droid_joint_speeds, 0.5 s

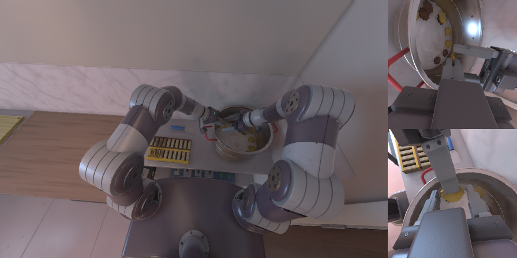R joints 14 8 45 96 66 47 -152, 446 -129 1018, 25 62 -74, 97 -17 18, 56. L joints -19 12 56 75 81 45 -59, 449 -108 1025, 10 -78 -62, -25 -63 74, 4. Torso joints 752. Base. Camera 13 5 1615, 55 5 -84, 9 -100 0

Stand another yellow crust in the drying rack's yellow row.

[-0.01, 0.03, 0.00, 0.00, -0.12, -0.12, 0.01, 0.40, 0.08, -0.14, -0.08, 0.19, -0.25, -0.05, 0.18, 1.00, 0.000, 0.000, 0.000, 0.000]
